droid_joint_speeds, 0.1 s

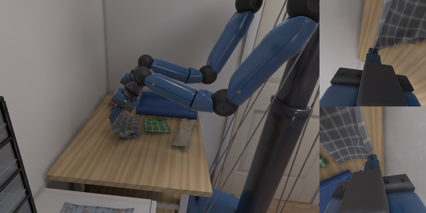R joints -6 16 90 -3 -73 -83, 649 -163 138, 55 1 -83, 83 -1 55, 3. L joints -21 20 84 -10 -72 -69, 649 41 138, 55 -3 -83, -83 0 -55, 2. Torso joints 798. Base. Camera 480 828 583, -3 -90 -44, -100 0 6

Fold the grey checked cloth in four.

[0.03, 0.18, -0.48, 0.04, 0.33, 0.00, 0.96, 0.06, 0.17, -0.50, 0.02, 0.40, 0.02, 0.96, 0.000, 0.000, 0.000, 0.00]
